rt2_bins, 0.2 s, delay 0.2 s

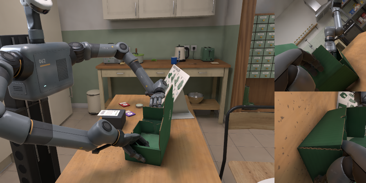R 598 -85 24, 68 0 -73, 0 100 0, 3, tips 14 37 122, 24 56 124, 6 57 123, -14 57 121. L 566 210 91, 18 -57 -81, -3 81 -58, 60, tips 17 -8 123, 27 -84 125, 6 -85 124, -16 -85 121. Base. Camera 834 -729 522, -35 89 -30, 93 36 -3

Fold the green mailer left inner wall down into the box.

0 128 128 128 128 128 128 254 128 128 128 128 128 128 128 128 128 128 128 128 129 111 126 122 136 122 96 128 128 128 128 128 128 128 128 128 128 128 128 128 128 128
